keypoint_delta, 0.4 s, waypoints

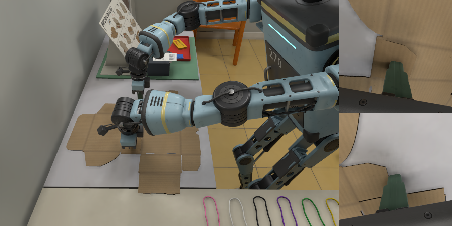R -122 721 877, -1 100 1, 2 -1 100, 0. L -127 713 615, 1 97 25, 0 -25 97, 0. Base. Camera 733, 1 67 74, 100 -1 0

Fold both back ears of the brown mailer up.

R500487499500498480500501480 L499504500500499500500499500 B500500500
